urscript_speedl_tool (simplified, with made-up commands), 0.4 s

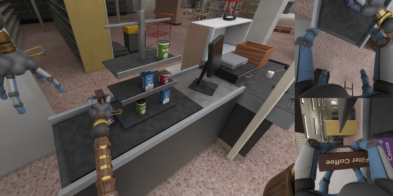R -296 580 689, -26 12 96, -65 71 -27, 69, tips 0 -45 177, 46 -1 178, -3 44 178, -45 2 178. L -492 357 479, 0 100 0, 97 0 23, 195, tips 0 110 179, 110 0 179, 0 -110 179, -110 0 179. Camera 798, 0 63 78, 100 0 0

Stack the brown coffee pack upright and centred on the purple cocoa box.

right: speedl(in_tool([0.000, 0.000, 0.000, 0.00, 0.00, 0.00]), a=5)
right: rq_move(140)
right: set_thumb([0.000, -0.031, 0.003])
right: set_index([0.033, 0.000, 0.003])
right: set_middle([0.004, 0.039, 0.003])
right: set_ring([-0.034, -0.003, 0.003])
left: speedl(in_tool([0.000, 0.000, 0.000, 0.00, 0.00, 0.00]), a=5)
left: rq_move(0)
left: set_thumb([0.000, 0.000, 0.000])
left: set_index([0.000, 0.000, 0.000])
left: set_middle([0.000, 0.000, 0.000])
left: set_ring([0.000, 0.000, 0.000])
